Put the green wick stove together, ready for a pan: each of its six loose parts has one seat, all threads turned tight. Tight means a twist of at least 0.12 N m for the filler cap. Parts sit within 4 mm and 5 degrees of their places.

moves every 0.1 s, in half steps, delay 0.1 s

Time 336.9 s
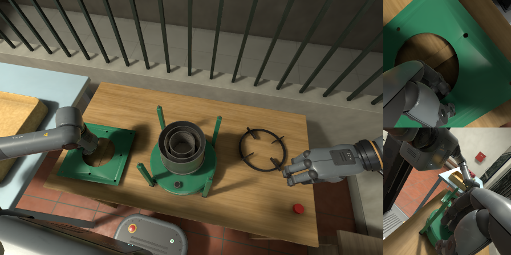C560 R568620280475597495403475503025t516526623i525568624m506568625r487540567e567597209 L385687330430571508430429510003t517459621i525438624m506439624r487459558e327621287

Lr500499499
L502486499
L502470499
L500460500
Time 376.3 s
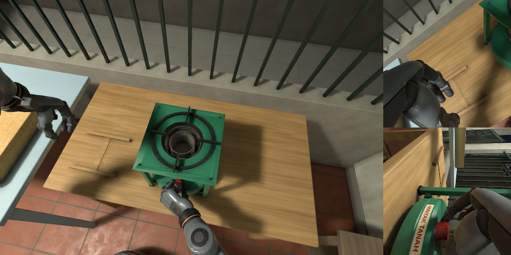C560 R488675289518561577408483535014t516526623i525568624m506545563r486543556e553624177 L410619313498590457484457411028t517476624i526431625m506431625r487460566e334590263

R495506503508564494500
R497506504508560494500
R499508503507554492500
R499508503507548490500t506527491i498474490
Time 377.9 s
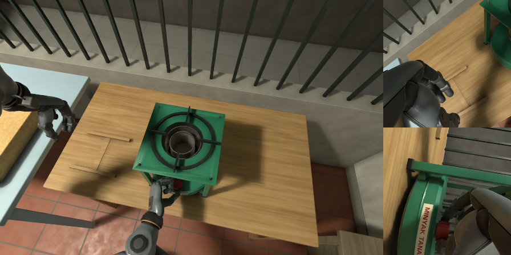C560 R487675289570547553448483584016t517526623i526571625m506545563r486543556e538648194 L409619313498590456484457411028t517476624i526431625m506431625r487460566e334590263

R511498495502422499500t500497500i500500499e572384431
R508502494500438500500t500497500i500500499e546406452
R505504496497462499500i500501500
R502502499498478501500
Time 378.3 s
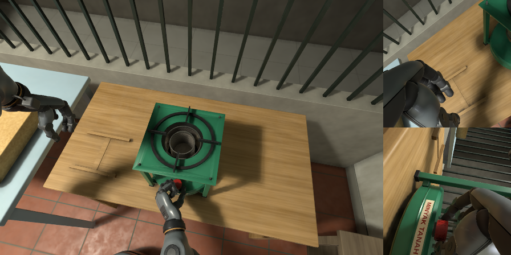C560 R489674288540546579416483552020t517523623i526573624m506545563r486543556e551629182 L410619313497590457484457411028t517476624i526431625m506431625r487460566e334589263

R502502499500484500500
R504502498500484500500t500498500i500499500m500499505r500499504
R504502498500484500500m500500506r500498506
R502500499500484500500m500500506r500498508
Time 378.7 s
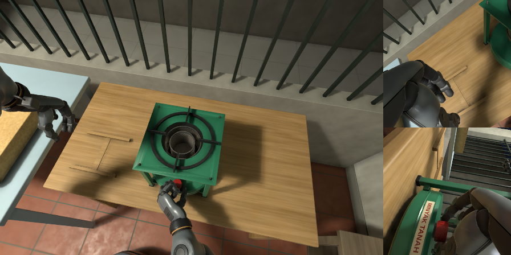C560 R489674288529547583410483541021t517521623i526573625m506544566r487542558e552625178 L410619313498590457484457411028t517476624i526431625m506431625r487460566e334589263

R500502500500484500500m500500505r500499505
R494502501500482500500m500499504
R481498502501480502500m500499503r500500501
R504502500500486500500m500500502r500500502e442622432
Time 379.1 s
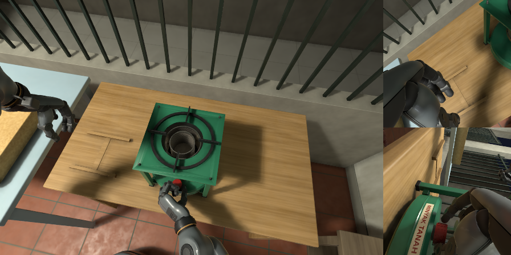C560 R487674289518546587406483529022t516519623i526572625m506544572r487540565e551628174 L410619313498590457484457411028t517476624i526431625m506431625r487460566e333589263

R525508497497490499500t501504500
R522508499499490498500m500500501r500500501
R507500501502486499500
R504502500500486500500i500499500
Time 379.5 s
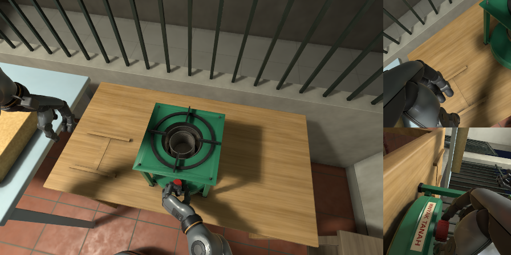C560 R489675288510547588403484520022t517520623i526573625m506544574r487540566e541648163 L409619313498590457484457411028t517476624i526431625m506431625r487460566e334589263

R507504501499466498500
R510506502499434498500
R512502503501422502500i500498500
R511498506501432502500
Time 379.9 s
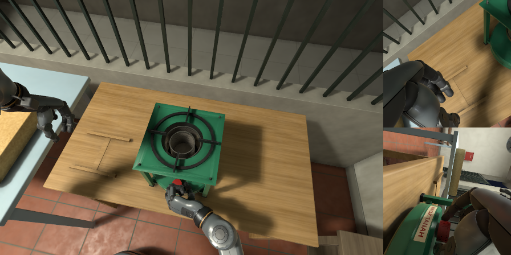C560 R489675288479547586402484485022t517520623i526574625m506544574r487540566e536654166 L409619313498590457484457411028t517476624i526431625m506431625r487460566e334590263

R504498505500456500500i500498500e521472563
R499498503500480500500e535454532
Re539444513
Re536442507
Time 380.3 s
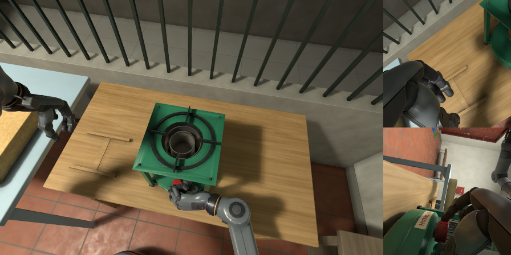C560 R490675289456547577410483459021t517520623i526573625m506544574r487540566e541649179 L409619313498590457484457411028t517476624i526431625m506431625r487460566e334590263

Re533442509
R500504500i500501500e529444511
Re525446511
Re520448515
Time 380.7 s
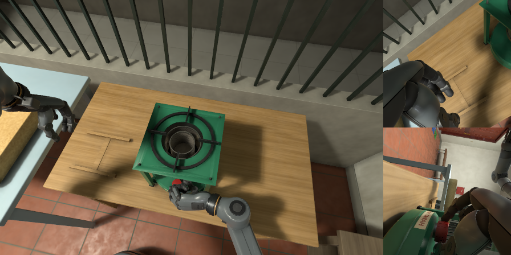C560 R490675289457547577410483460021t517520623i526573625m506544574r487540566e548637181 L410619313498590457484457411028t517476624i526431625m506431625r487460566e334590263

Rt500502500i500496500m500500501e516454515
Rt500504500i500494500
R497502499500498500500i500499500
R500502500t500504500
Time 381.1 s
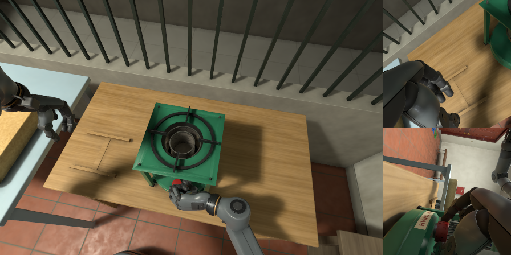C560 R490675289457547577410483460018t517523623i526571625m506544575r487540566e551628183 L410619313498590457484457411028t517476624i526431625m506431625r487460566e334590263

R500502500500504500500t500501500i500495499
R497502499500526500500t501509498i499485497m500500498r500500498
R492502497500550500500t501511497i499484496m500500497r500500497
R489502496500572500500t501512497i499484496
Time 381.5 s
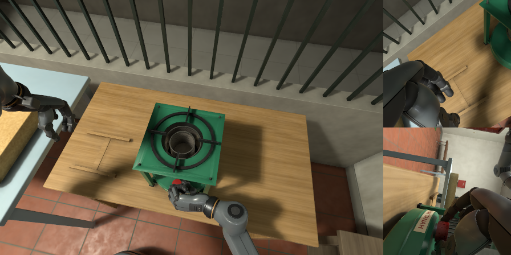C560 R489675289467547582406483471015t517525623i526569625m506544574r487540565e551628181 L410619313498590457484457411028t517476624i526431625m506431625r487460566e334590263

R488504499500586500500t501513497i499483495m500500497r500500497
R487504501500594500500t502515496i499482494m500500497r500500497
R490502502500598500500t502518495i498481494m500500497e414634463
R494502505500598500500t503519495i499480494m500500497r500500497e387640495
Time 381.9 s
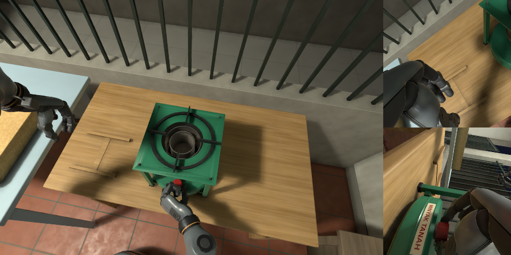C560 R488675288522547585407483533014t516525623i525568625m506544570r487540561e545642165 L410619313498590457484457411028t517476624i526431625m506431625r487460566e334590263

R496504506500596500500i498479493m500500497e363632528
R496504506500584500500t502517495i498480493m500500497r500501497
R498504505499568498500t502514496i499481494
R501504502499544498500t501506499i499491498m500500499r500500499 L504502500
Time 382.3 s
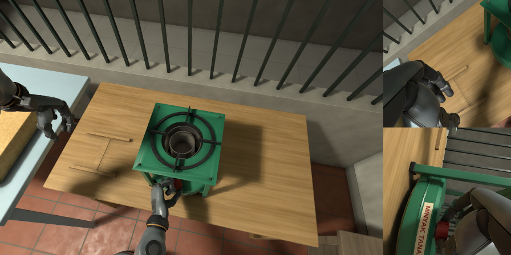C560 R487675289569548555446483582013t516527623i526569625m506544566r487541558e518669169 L409619313498590457484457411028t517476624i526431625m506431625r487460566e333589262

R504502498499520498500t500499500i500499500m500500502r500499502
R507504497499488498500t500498500i500501500r500499502
R511504495501460497500t500497500
R513504494501434497500t500497500i500500499
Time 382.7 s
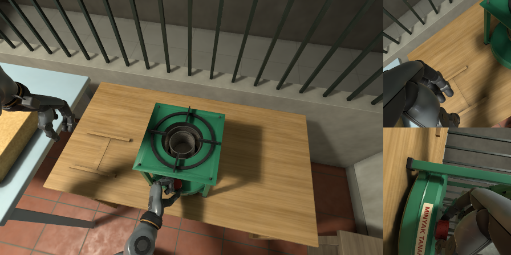C560 R487674289572547551451483585016t517526623i526573625m506544568r487540559e511673173 L410619313498590457484457411028t517476624i526431625m506431625r487460566e334589263

R512502497501416497500t500497500e641396452 L499500498
R509502496500406500500
R511502495498402501500i500498500 L500502500
R512502497500402500500
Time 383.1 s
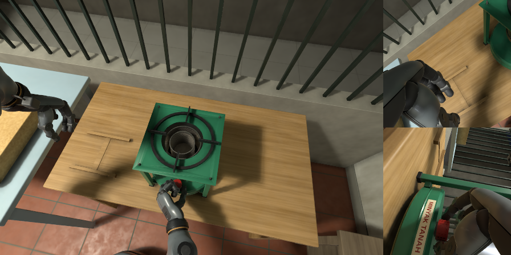C560 R488675289530547583411484542019t517523623i526574625m506544568r487540560e536654164 L410619313498590457484457411028t517476624i526431625m506431625r487460566e334589263

R517502503500402500500t500499500m500500502r500500502 L498504501
R520500504500410500500t500498501m500500503r500500504
R520498504498426501500m500500503
R516500501497446499500t500502501i499496500m500500505r500500505 L500500500
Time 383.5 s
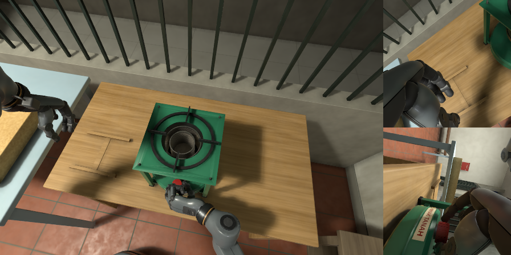C560 R489675289472546584404484477021t517521623i526573625m506544570r487540562e551630175 L410619313498590457484457411028t517476624i526431625m506431625r487460566e333589262

R509500500497470499500t500504500i499495500r500500504
Rt500505500i499495500
R502502499500496500500t501504499i500495499
R502502499500508500500t501512497i499487496m500500497r500500498
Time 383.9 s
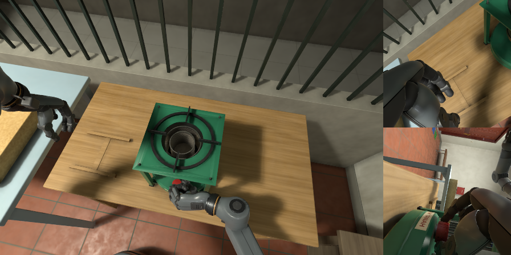C560 R490675289456547577410483459017t516524624i526570625m506544575r487540567e551627184 L409619313498590457484457411028t517476624i526431625m506431625r487460566e333589263

R499500498500530500500t502520494i498480493r500500497
R494500496500554500500m500500497
R489500496500576500500t503521494i498478492m500500497r500500497 L501502497
R486502498500590500500t503521494i498477492m500500497r500500497
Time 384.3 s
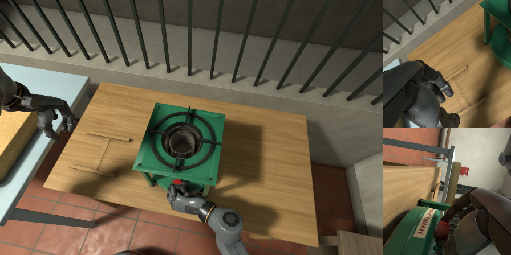C560 R489675289480547586402483486014t516526623i526569624m506544571r487540564e551628177 L410619313498590457484457411028t517476624i526431625m506431625r487460566e334589263

R487502500500594500500i498478492m500500497r500500497
R492502502500596500500t504523494i498478493m500500497r500500497e396650460
R494502505500598500500t504521494i498479493m500500497r500500497e368650495
R496502506500596500500t503519495i498480494m500500497e350630528
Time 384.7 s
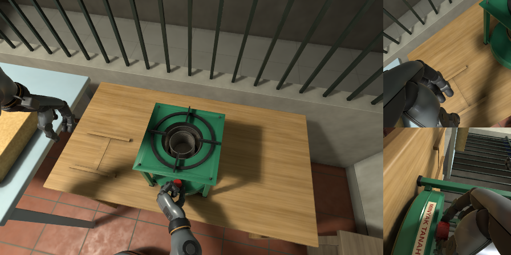C560 R488675289539548579416483552013t516527623i526569625m506544567r487540560e538652163 L409619313498590457484457411028t517476624i526431625m506431625r487460566e334589263

R496502506500582500500t503516496i498481495m500500497r500501498
R498502505499564498500t502511497i499485496
R501502502499538498500t501504499i500493499m500500501r500500501
R504502500t500499500i500499500r500499501
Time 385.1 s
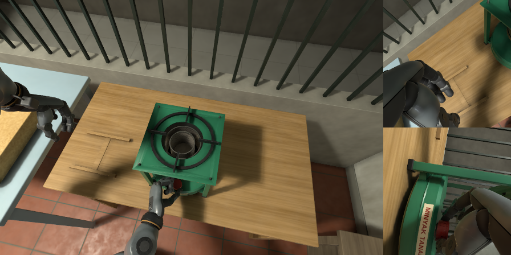C560 R487675289574548547455483588013t516528623i526571625m506544564r487541558e509673171 L409619313498590457484457411028t517476624i526431625m506431625r487460566e333589262

R510502498501482497500t499498500i500500499 L504500498
R512504497501454497500t499497500i500499499
R511504495501430497500t499497500i500499499
R509502496502412499500t500496500i500499500e648394458 L501502497
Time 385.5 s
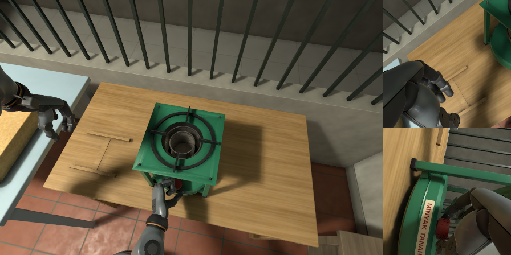C560 R488675289564547560439484578017t516526623i526575625m506544566r487540559e514671168 L410619313498590457484457411028t517476624i526431625m506431625r487460566e334589263

R508502494500404500500 L499502498
R509502496500402500500
R511502499500402500500 L498502501
R515500504500402500500t500498501i500499500m500500503r500500502
